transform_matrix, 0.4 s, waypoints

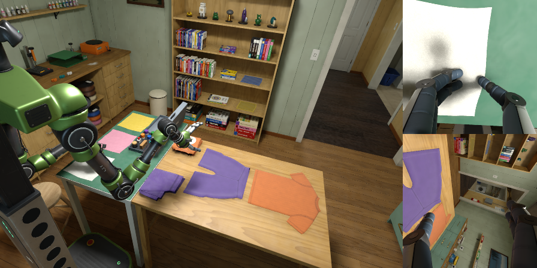R 623 -417 1120, 91 -27 -31, 38 25 89, 126, tips 0 -75 146, 12 74 147, -12 74 147. L 365 128 817, 0 1 -100, 15 -99 -1, 27, tips 0 23 146, 12 -21 146, -12 -20 146. Base. Camera -300 -907 1895, 72 37 -58, 50 -87 6
right matrix: 0.158 0.381 0.911 0.623 0.929 0.255 -0.268 -0.417 -0.334 0.889 -0.314 1.120; gripper: 0.126; thumb: 0.000 -0.075 0.146; index: 0.012 0.074 0.147; middle: -0.012 0.074 0.147
left matrix: 0.989 0.149 -0.002 0.365 0.149 -0.989 0.007 0.128 0.000 -0.007 -1.000 0.817; gripper: 0.027; thumb: 0.000 0.023 0.146; index: 0.012 -0.021 0.146; middle: -0.012 -0.020 0.146
base: 0.000 0.000 0.000

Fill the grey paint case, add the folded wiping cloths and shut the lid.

right matrix: 0.158 0.381 0.911 0.624 0.929 0.255 -0.268 -0.416 -0.334 0.889 -0.314 1.120
left matrix: 0.989 0.149 -0.007 0.364 0.149 -0.988 0.026 0.129 -0.003 -0.027 -1.000 0.815; gripper: 0.005; thumb: 0.000 0.017 0.146; index: 0.012 -0.015 0.146; middle: -0.012 -0.015 0.146
